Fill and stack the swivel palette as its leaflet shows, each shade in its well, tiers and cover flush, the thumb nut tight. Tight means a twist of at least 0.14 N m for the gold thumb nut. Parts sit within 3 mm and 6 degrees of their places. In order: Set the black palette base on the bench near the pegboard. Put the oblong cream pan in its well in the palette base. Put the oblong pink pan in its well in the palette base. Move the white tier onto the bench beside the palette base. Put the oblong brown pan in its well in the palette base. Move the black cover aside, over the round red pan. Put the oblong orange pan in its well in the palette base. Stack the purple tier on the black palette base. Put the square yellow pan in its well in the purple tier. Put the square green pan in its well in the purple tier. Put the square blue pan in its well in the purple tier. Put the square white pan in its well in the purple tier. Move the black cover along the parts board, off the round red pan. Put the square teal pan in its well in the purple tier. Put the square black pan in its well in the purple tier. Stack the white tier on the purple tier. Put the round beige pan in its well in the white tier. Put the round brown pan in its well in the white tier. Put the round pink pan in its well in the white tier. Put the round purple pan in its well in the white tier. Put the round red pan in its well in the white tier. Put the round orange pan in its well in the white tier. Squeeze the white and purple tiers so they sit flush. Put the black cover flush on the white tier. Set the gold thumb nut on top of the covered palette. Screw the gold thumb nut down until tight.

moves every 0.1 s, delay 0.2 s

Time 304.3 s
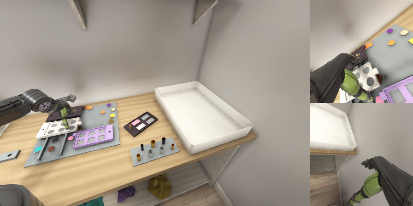C538 R604572283500600500538500592096t515488623i521606624m504606625r487607622l472604602e631550198 L385610367500600500532500405096t515511623i521397625m504394625r488394622l472396602e374551272

L482512497
L495511499
L500506500
hold
hold
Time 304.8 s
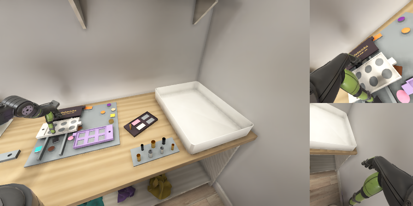C538 R604572283500600500538500592096t515488623i521606624m504606625r487607622l472604602e631550197 L372616365501600500530500405096t515512623i521395624m504394625r488394622l472396602e373550268

hold
hold
hold
L503498501
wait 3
L501503499
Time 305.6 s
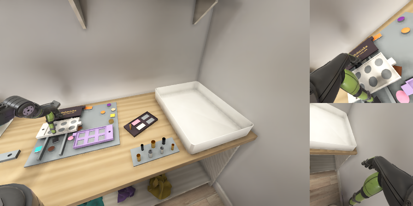C538 R604572283500600500538500592096t515488623i521606624m504606625r487607622l472604602e631550197 L372616365500600500530500405096t515512623i521395624m504394625r488394622l472396602e373550268

L501508499
L501511499
L500511499
L500509500
L501506500
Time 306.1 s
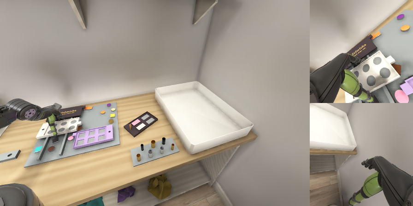C538 R604572283500600500538500592096t515488623i521606624m504606625r487607622l472604602e631550198 L373619365500600500530500405096t515512623i521395624m504394625r488394622l472396602e373550269

L501503500
hold
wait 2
Lt500490501m500512500r500512500l500508504
hold
Lt500491501m500512500r500511500
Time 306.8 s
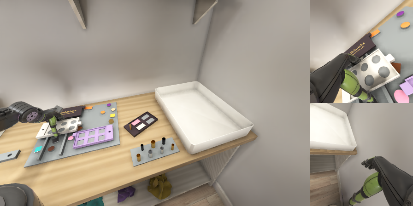C538 R604572283500600500538500592096t515488623i521606624m504606625r487607622l472604602e631550197 L372622365500600500530500405096t515512623i521394624m504394625r488394622l472396602e373550269

Lt499489502i500504501m500499500r500501500l501500500
Lt498475503i500511503m500504501r500503501
Lt498461501i500517504m501508501r501505501
L501494501t499459500i499518504m501512501
L502486501t500460498i499520504m501514500l500501501
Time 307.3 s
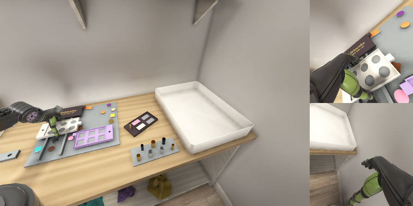C538 R604572283500600500538500592096t515488623i521606624m504606625r487607622l472604602e631550197 L372622365500600500530500405093t516506624i521397625m504399625r487399621l472402605e373550269

L511481506e499504500
L525481515t500460498
L537486522m501513500
L542494525500500501500
L543498525
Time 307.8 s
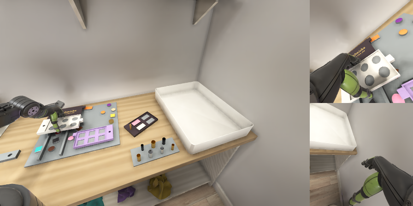C538 R604572283500600500538500592096t515488623i521606624m504606625r487607622l472604602e631550198 L375617367500600500531500405091t516504624i521397625m504399625r487399621l473402606e374551271

L544499526
L543499525
L543499525
L543498525
L542498525
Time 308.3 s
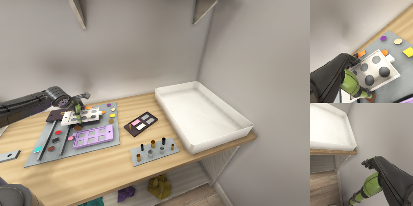C538 R604572283500600500538500592096t515488623i521606624m504606625r487607622l472604602e631550197 L400615381500600500531500405091t516504624i521397625m504399625r488399621l473403606e379552288

L542499525
L542499525
L543498525e529502534
L543498525e531499532
L543497525t499460498i499518503r501508501
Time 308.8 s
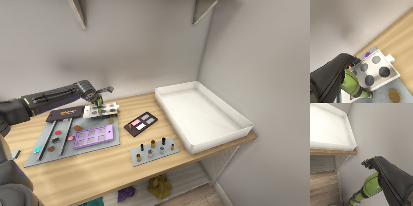C538 R604572283500600500538500592096t515488623i521606624m504606625r487607622l472604602e630550197 L422615395500600500531500405091t516504624i521397625m504399625r488399621l473403606e391555306

L542498524
L542498524
L542498524
L542498524501500501500
L541500524
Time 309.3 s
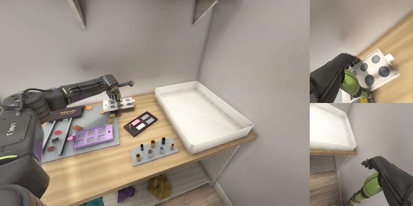C538 R604572283500600500538500592096t515488623i521606624m504606625r487607622l472604602e630550197 L445615409500600499531499405091t516504624i521398625m504399625r488399621l473403606e409556322

L538508522
L530519518
L520524511
L508522504
L500514500
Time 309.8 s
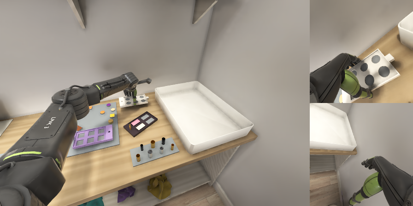C538 R603572283500600500538500592096t515488623i521606624m504606625r487607622l472604602e630550197 L465619421499600499531500405091t516504624i521398625m504399625r488399621l473403606e434560332

L497506499t498461499
hold
hold
hold
hold
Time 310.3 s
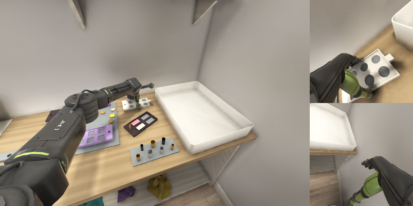C538 R603572283500600500538500592096t515488623i521606624m504606625r487607622l472604602e630550197 L467626423499600500531500405091t515504624i521398625m504399625r488399621l473403606e439564332

hold
L498498498
hold
hold
hold
L500500499500500498500
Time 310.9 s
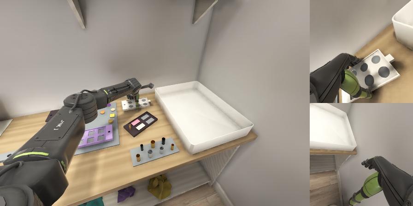C538 R603572283500600500538500592096t515488623i521606624m504606625r487607622l472604602e630550197 L467626422499600500531500405091t515505624i521398625m504399625r488399621l473403606e438564332

L501501498e499498499
L500502498500500498500
L500501499t501461499r501509502
hold
hold
L500501499t500480501i500508502m500506500r500504501
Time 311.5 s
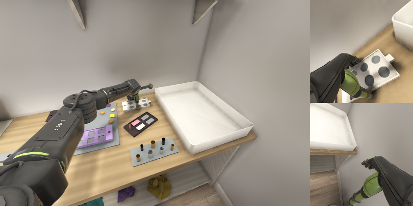C538 R603572283500600500538500592096t515488623i521606624m504606625r487607622l472604602e630550197 L467628422502600500531500405091t515505624i521398625m504399625r488399621l473403606e437564332

Lt499500500i500501500m500500501r500500499
Lt499502500i500498499m500498500r500498500l500498499
L499500499t499504500i500496499m500496500r500496500l500496498
L499497499t500507498i500490495m500489497r500490498l500493496
L499492499t500510496i500493497m500488496
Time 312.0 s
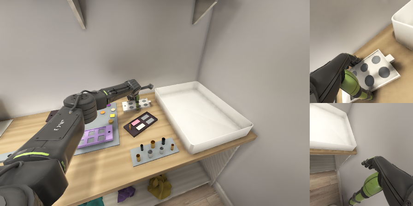C538 R603572283500600500538500592096t515488623i521606624m504606625r487607622l472604602e630550197 L467628422502600501531500405095t515508624i521397625m504398625r488397621l473402606e437564332

L499486500t501507497i500497498m500493498l500495497
L500484499m500499500r500499499l499495497
L500488499m500502501
hold
Ll500499499
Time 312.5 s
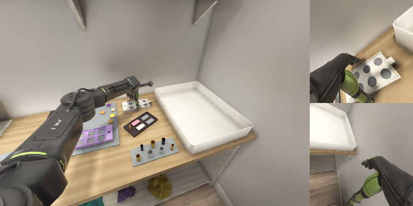C538 R603572283500600500538500592096t515488623i521606624m504606625r487607622l472604602e630550197 L467623422502600500531500405096t515517621i521393624m504388623r487389619l472393601e436562332

hold
hold
Lt500499500i500496498m500507501r500501501
Lt500498501i498498499m500531497r500522502l501508504
Lt500497502i496500500m501556478r501555489l503539507
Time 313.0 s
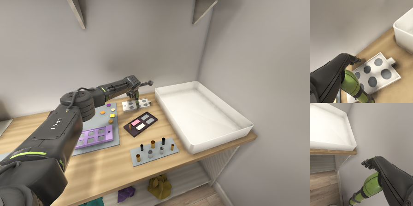C538 R603572283500600500538500592096t515488623i521606624m504606625r487607622l472604602e630550197 L467623422502600500531499405096t515517621i521393624m504389623r487389619l472392599e436562332

Lt500496502i495501500m502557456r502567459l507565487
Lm502535460r502547450l506559460
Lt500498501r502518462l505531455
Lr501502485l502506474
Lm500501494
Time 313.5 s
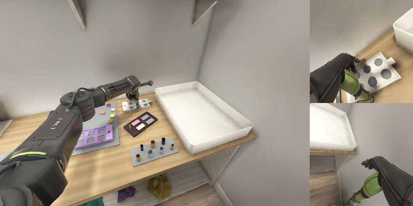C538 R603572283500600500538500592096t515488623i521606624m504606625r487607622l472604602e630550197 L467623422502600500531499405073t516512623i516394624m506455582r489460578l479461578e436562332

L499498499t500489502i500505502r500499495l500499496
L497491498t500488502i500511502
L493484494t500488501i500511501
L479485484t500491498i500512497r500500499
L465490474500502500500t500491492i500511492
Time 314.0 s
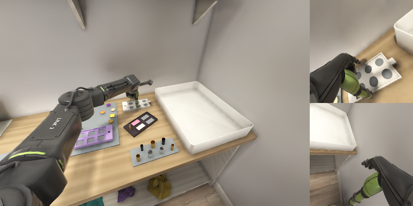C538 R603572283500600500538500592096t515488623i521606624m504606625r487607622l472604602e630550197 L466621422502600500531499405058t515502625i515402626m506456575r490460567l479461560e435561332

L452495466499506500500t500489486i501514483e439491476
L447498461499509500500t501489484i501511485
L445500459499511500500t501488488i501510490
L445500459500513500500t499496497i499501499
L446499460500513500500t500491497i501507497m501500497r500500498l500500498
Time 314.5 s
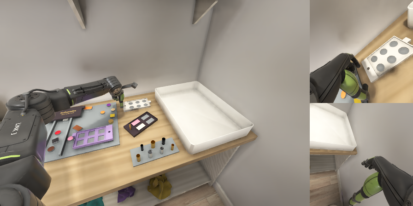C538 R603572283500600500538500592096t515488623i521606624m504606625r487607622l472604602e630550197 L445617406501600500522500402031t516486610i516423609m506456574r490460566l479461559e409557322

L445499459499512500500t500498499i500501499m501500500r500501500l501500500
L446498459499512500500t501492497i501508497m500500499r500500499l500500499
L446499459499512500500t501501500i500499501m500500502r500500501l500500501
L446499460500512500500t500497499i500505499m500500499r500499499l500500499
L447501461500511500500t500503501i499497502m500500501r500500501l500500501e479493451
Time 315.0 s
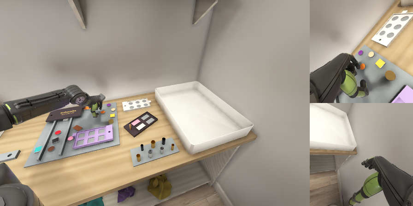C538 R604572283500600500538500592096t515488623i521606624m504606625r487607622l472604602e630550197 L419617387500600500501500400021t516478606i517428606m507456573r490460566l479461559e384554296

L455508466500507500500e486496461
L465515474e492498474
L480518486499501500500t500501500
L493518495
L501511500
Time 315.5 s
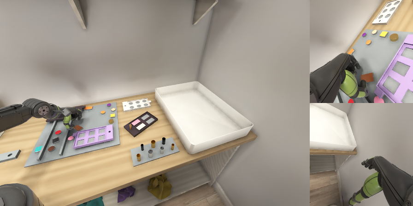C538 R604572283500600500538500592096t515488623i521606624m504606625r487607622l472604602e631550198 L393622368500600501486501401022t517479607i516428608m506456574r490460566l478461559e374551274

L501503500
hold
hold
hold
hold
